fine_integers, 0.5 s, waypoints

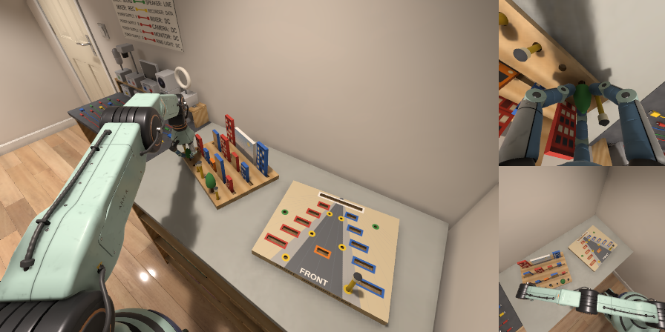R 535 484 60, 9 8 -99, 7 99 8, 24, tips 0 -20 146, 18 10 146, -17 10 146. Base. Camera 99 -220 683, 57 47 -67, 62 -79 -3
53472,48425,6035,1097,30531,1245,2423,0,-1980,14562,1829,1022,14567,-1704,967,14572,0,0,0

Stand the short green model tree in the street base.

53681,47393,11634,1426,30458,1236,830,0,-901,14134,331,178,13824,-330,215,13875,-3,0,0
